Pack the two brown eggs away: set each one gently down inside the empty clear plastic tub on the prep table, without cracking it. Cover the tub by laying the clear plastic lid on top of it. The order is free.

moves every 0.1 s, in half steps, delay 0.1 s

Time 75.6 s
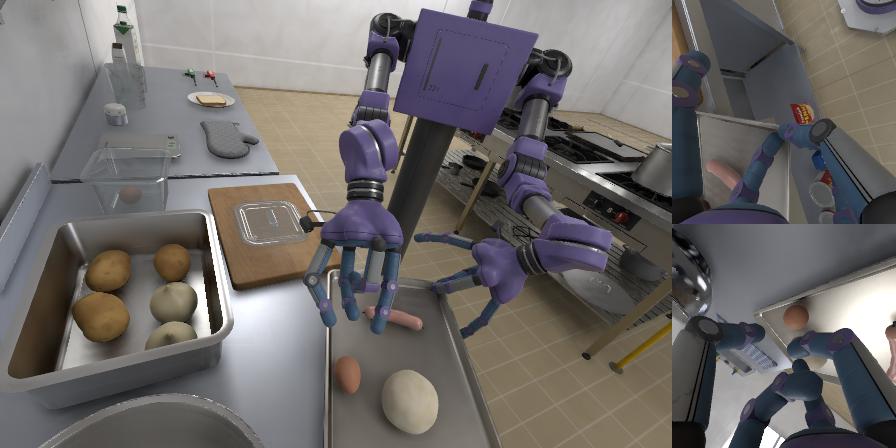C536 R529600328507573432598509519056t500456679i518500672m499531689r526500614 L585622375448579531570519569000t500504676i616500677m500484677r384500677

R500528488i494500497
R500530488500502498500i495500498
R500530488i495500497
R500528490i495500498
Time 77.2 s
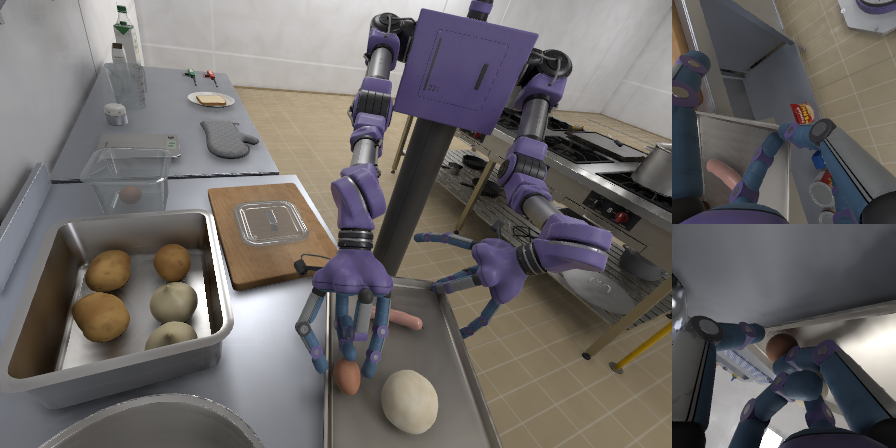C536 R529618320508573432598506517056t500456679i495500660m499531689r526500614 L585622375448579531570519569000t500504676i616500677m500484677r384500677

Ri496500498
Ri496500498
Ri495500496
Ri495500496
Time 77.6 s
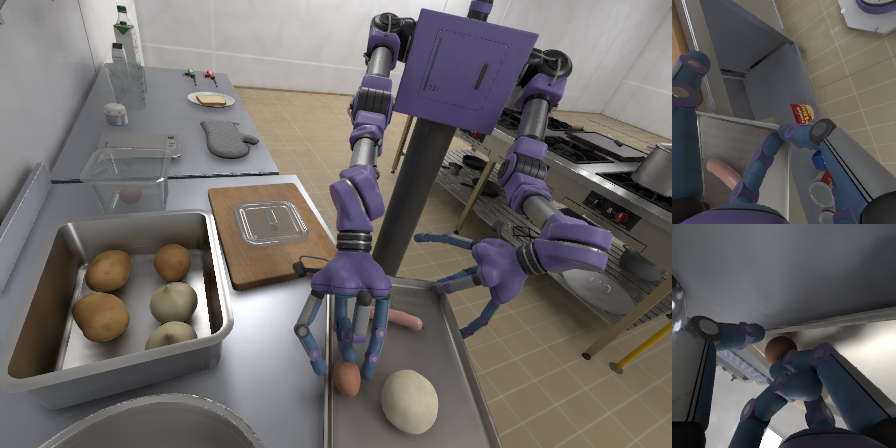C536 R529619320508573432598506517056t500456679i490500657m499531689r526500614 L585622375448579531570519569000t500504676i616500677m500484677r384500677

Rt500503502i495500496
Rt500505501i496500496
Rt500505501i497500497
Rt500505501
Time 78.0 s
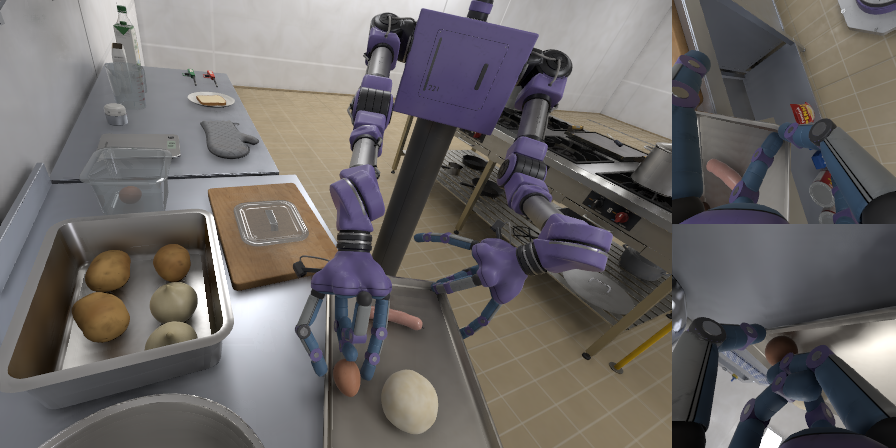C536 R529619320508573432598506517054t500458680i486500654m499531689r525500613 L585622375448579531570519569000t500504676i616500677m500484677r384500677

Rt500505501
Rt500505501
Rt500504501
Rt500503502
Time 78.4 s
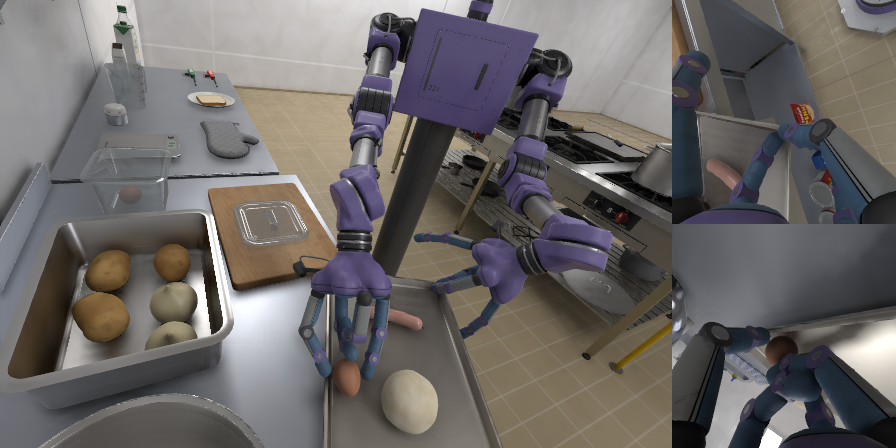C536 R529619320508573432598506517048t500464681i486500653m499531689r525500613 L585622375448579531570519569000t500504676i616500677m500484677r384500677

Rt500503502
R500502500t500503502
Rt500505501
Rt500506499
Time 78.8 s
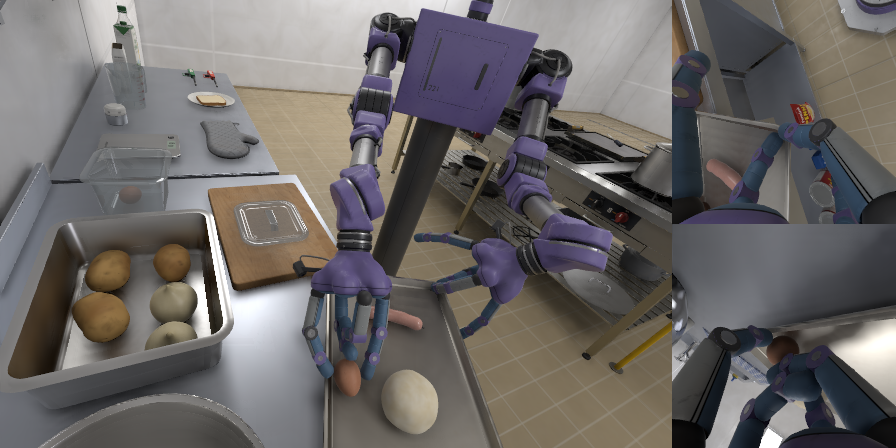C536 R529618319507573432598506517044t500467683i486500653m499531689r525500613 L585622375448579531570519569000t500504676i616500677m500484677r384500677

Rt500505499
hold
hold
hold
hold
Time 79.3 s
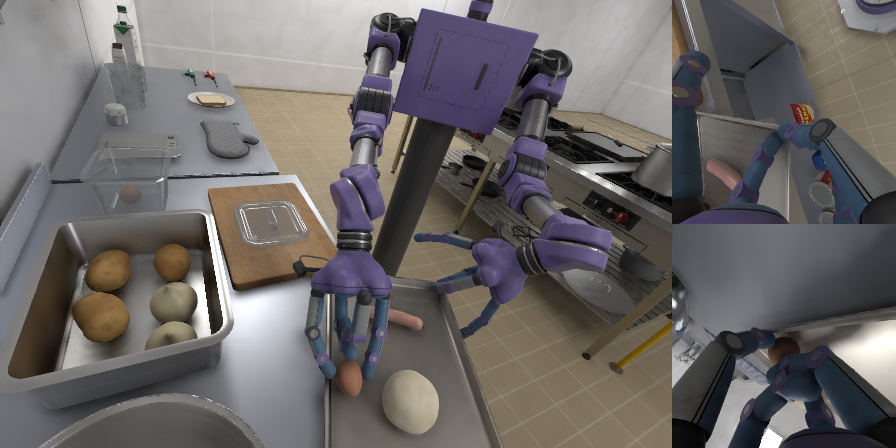C536 R529618319507573432598506517041t500471684i486500653m499532689r525500613 L585622375448579531570519569000t500504676i616500677m500484677r384500677

hold
hold
hold
hold
hold
Lt500485489m501524485
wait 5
Rt500495500
Rt500494501
Rt500494501
Rt500494500
Rt500494500
Rt500494500
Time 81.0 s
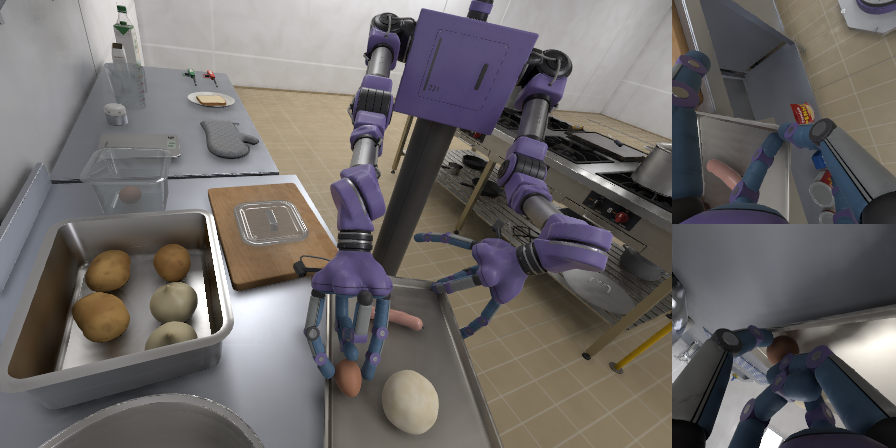C536 R529618319507573432598506517045t500467683i486500653m499532689r525500613 L585622375448579531570519569000t500504675i616500677m500484677r384500677

Rt500494500
Rt500494500
Rt500494500
Rt500494500
